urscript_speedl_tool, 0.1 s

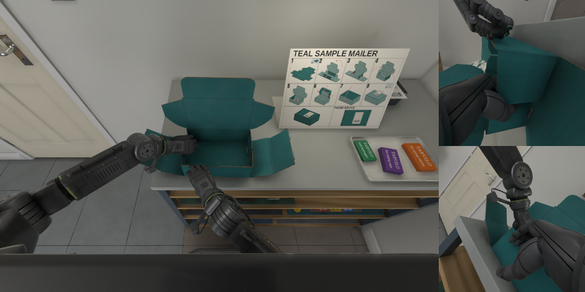R -79 589 239, -24 88 41, -46 -47 75, 48, tips 13 9 104, 18 69 105, 4 70 105, -10 70 102, -24 76 89. L -114 609 385, 8 80 60, -100 5 7, 0, tips 15 -40 101, 18 -49 105, 3 -48 104, -10 -46 103, -24 -45 92. Base. Head 0 57. Camera 647, 0 84 54, 100 0 0

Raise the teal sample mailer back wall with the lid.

speedl(in_tool([0.000, 0.000, 0.000, 0.00, 0.00, 0.00]), a=5) # right
rq_move(101) # right
set_thumb([0.000, 0.000, 0.000]) # right
set_index([0.000, 0.000, 0.000]) # right
set_middle([0.000, 0.000, 0.000]) # right
set_ring([0.000, 0.000, 0.000]) # right
set_little([-0.001, 0.004, 0.011]) # right
speedl(in_tool([0.006, -0.005, -0.002, -0.09, -0.58, 0.03]), a=5) # left
rq_move(255) # left
set_thumb([0.000, 0.000, 0.000]) # left
set_index([0.000, 0.000, 0.000]) # left
set_middle([0.000, 0.000, 0.000]) # left
set_ring([0.000, 0.000, 0.000]) # left
set_little([0.000, 0.000, 0.000]) # left
set_base([0.000, 0.000, 0.00])
set_head([0.00, 0.00])
